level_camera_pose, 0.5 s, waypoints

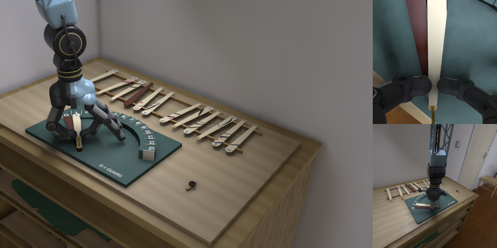R -243 657 971, 6 100 -1, 97 -6 25, 6, tips 0 -16 158, 30 111 168, 0 13 160, -30 111 167. Camera 1472, 4 52 85, 100 -7 0
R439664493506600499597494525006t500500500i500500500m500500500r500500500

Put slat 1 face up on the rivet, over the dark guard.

R439666493507600501597493525000t500503499m500495498
